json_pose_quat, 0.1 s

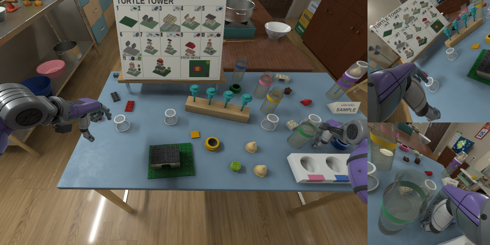R 486 -506 782, 0 0 -100, 84 -54 0, 18, tips 15 24 125, 15 70 125, 6 43 74, -10 40 66. L 472 269 888, 1 0 -100, -94 34 -1, 50, tips 15 -2 124, 15 -91 125, 6 -44 74, -10 -40 66. Base. Head 0 52. Camera 159 0 1313, 62 0 -79, 0 -100 0
{"right": {"position": [0.486, -0.506, 0.782], "rotation": [0.000, -0.878, -0.478, -0.002], "gripper": 0.018, "thumb": [0.015, 0.024, 0.125], "index": [0.015, 0.070, 0.125], "middle": [0.006, 0.043, 0.074], "ring": [-0.010, 0.040, 0.066]}, "left": {"position": [0.472, 0.269, 0.888], "rotation": [0.001, -0.576, 0.817, -0.002], "gripper": 0.050, "thumb": [0.015, -0.002, 0.124], "index": [0.015, -0.091, 0.125], "middle": [0.006, -0.044, 0.074], "ring": [-0.010, -0.040, 0.066]}, "base": [0.000, 0.000, 0.000], "head": [0.001, 0.908]}

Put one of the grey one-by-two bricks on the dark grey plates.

{"right": {"position": [0.485, -0.506, 0.782], "gripper": 0.001, "thumb": [0.015, 0.029, 0.125], "index": [0.015, 0.065, 0.125], "middle": [0.006, 0.044, 0.074]}, "left": {"index": [0.015, -0.092, 0.125], "ring": [-0.010, -0.041, 0.066]}, "head": [-0.001, 0.906]}
